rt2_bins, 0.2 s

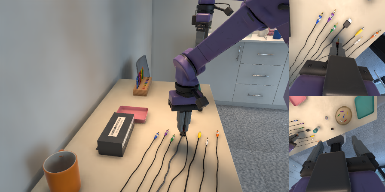R 473 -123 1045, 0 0 -100, 0 -100 0, 94. L 455 189 840, 0 0 -100, -86 -51 0, 8. Base. Camera 346 754 1218, 36 -83 -43, -92 -40 0

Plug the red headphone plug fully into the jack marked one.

0 128 128 128 128 128 128 0 138 143 131 128 128 168 255 128 128 128
